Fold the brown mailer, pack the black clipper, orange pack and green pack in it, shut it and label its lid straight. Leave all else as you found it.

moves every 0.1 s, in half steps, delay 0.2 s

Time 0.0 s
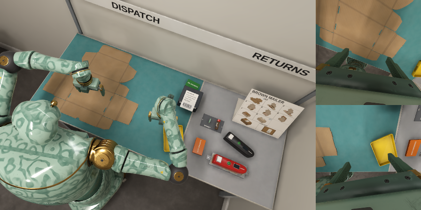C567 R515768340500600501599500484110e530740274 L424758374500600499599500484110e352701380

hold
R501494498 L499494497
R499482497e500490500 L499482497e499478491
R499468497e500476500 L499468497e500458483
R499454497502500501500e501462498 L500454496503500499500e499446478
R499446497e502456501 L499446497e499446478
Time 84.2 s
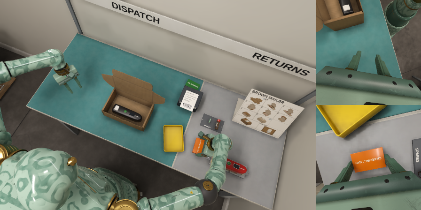C567 R571805316471595510533500594089e553719256 L400770382525591468421500438042e337696352

R498382499500538500500e522430440
R489388502499538502500
R471408510499538502500
R449432522499538502500
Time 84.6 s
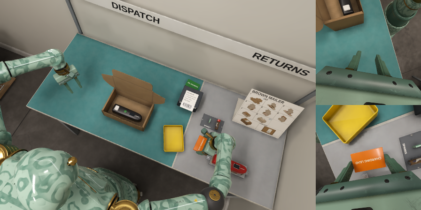C567 R571789316474595515549500587088e557710247 L400770382525591468421500438042e337696352

R424460532500538500500
R405482537500538500500
R395496542499538502500e499488521
R394498544501538503500e497486531
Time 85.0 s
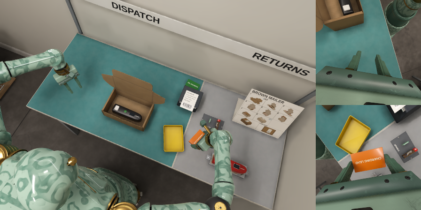C567 R561775320479595522571500570088e558703240 L400770382525591468421500438042e337696352

R395498542501536503500e494486545
R395498542499536502500
R396500545499536502500
R399500548500538500500
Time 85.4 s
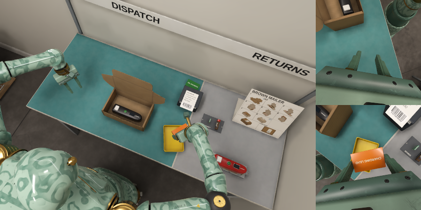C567 R539774330485595527588500548088e558700246 L400770382525591468421500439042e337696352

R403502554500538500500
R406504559500536500500
R407506561499536502500
R407504561501538503500
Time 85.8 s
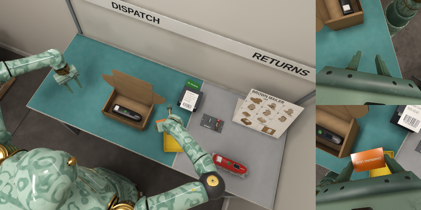C567 R518774340494595530597499523088e553698263 L400770382525591468421500439042e337696352

R409504562502538501500e428488597
R409504562500536500500e418492593
R408504564500536500500e410496586
R409506562500536500500
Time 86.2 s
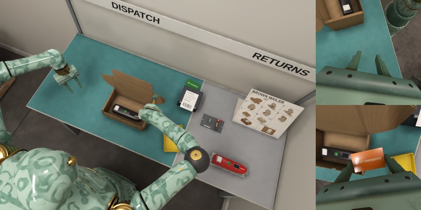C567 R498776353501595531600500496088e540696285 L400770382525591468421500439042e337696352

R409504562502536501500
R415504558502534501500
R446502536502522501500
R481500512
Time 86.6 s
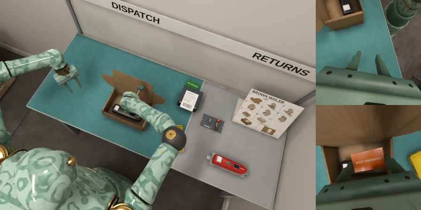C567 R479777367509595529596500470088e519697302 L400770382525591468421500438042e337696352

hold
R503498497500500500500
hold
R500504500
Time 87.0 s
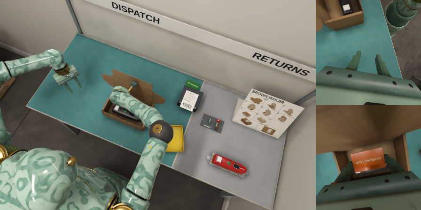C567 R472778372512595529592500461088e510698306 L400770382525591468421500439042e337696352

R504530506
R508560512
R507576515
R505574515
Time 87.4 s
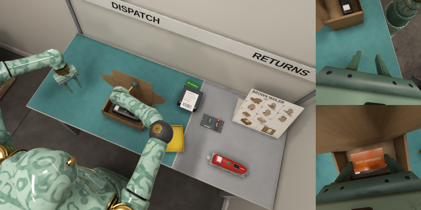C567 R472780372512595528592500461088e510700307 L400770382525591468421500438042e337696352

R505566510
R504558506
R503548503
R502538501
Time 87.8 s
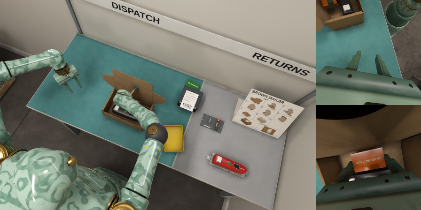C567 R473795375512595528592500461088e506712307 L400770382525591468421500438042e337696352

R500522500
R498508499500500500515
hold
hold
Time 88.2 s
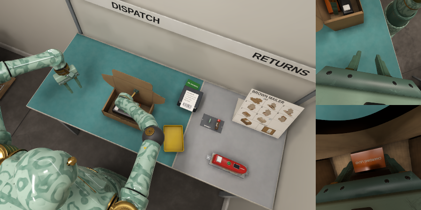C567 R474804376512595528592500461088e503718307 L400770382525591468421500438042e337696352

hold
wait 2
R500492496
R495456485e521458501
R489416472e533426502
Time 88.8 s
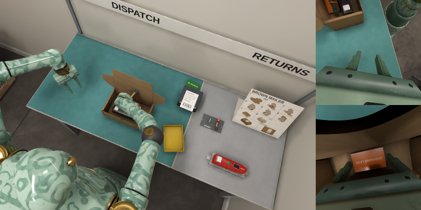C567 R474804376512595528592500461103e503718307 L400770382525591468421500438042e337696352

R485394465e537414497
R493398461500502500500e535422492
R529432451497508501500e551438478
R569470440497514501500
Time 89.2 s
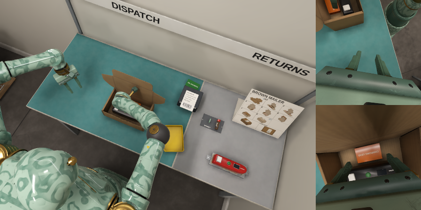C567 R472790371512595529592500461103e509706307 L400770382525591468421500439042e337696352

R591492433497516501500
R593494432497516501500
R591494432496518500500
R591494432496518500500
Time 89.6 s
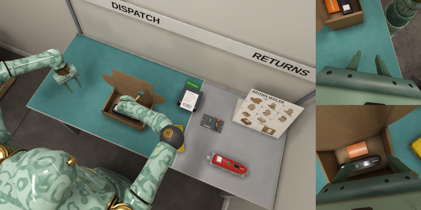C567 R483781360514595527589501454103e522696300 L400770382525591468421500438042e337696352

R593494432497518501500
R594494430497516501500
R593494432498516499500e559488422
R595496435496518499500e557500415
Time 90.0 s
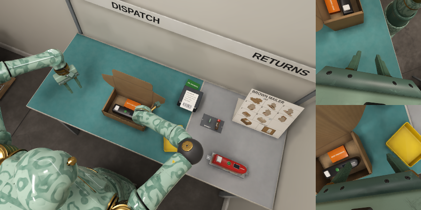C567 R502780346516596524582501443103e538693287 L400770382525591468421500438042e337696352

R595496439497518501500e553512409
R599498441497518501500e544514410
R601498446498518499500
R602500450498518499500
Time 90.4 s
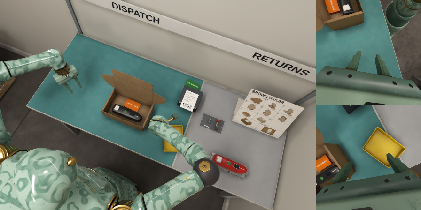C567 R521779332517596521575501434103e550693269 L400770382525591468421500438042e337696352

R601502452497516501500e524520419
R601500452497516501500e518524422
R602500450499518502500e512518428
R602498450500518500500
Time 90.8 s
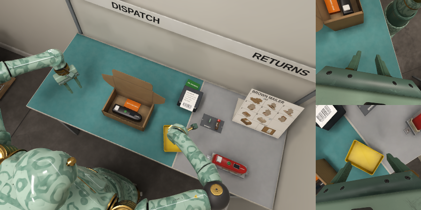C567 R543779322519597517566501425103e557696251 L400770382525591468421500438042e337696352

R600500450498516499500
R599502451497516501500
R601500452499518502500
R601500452500518500500
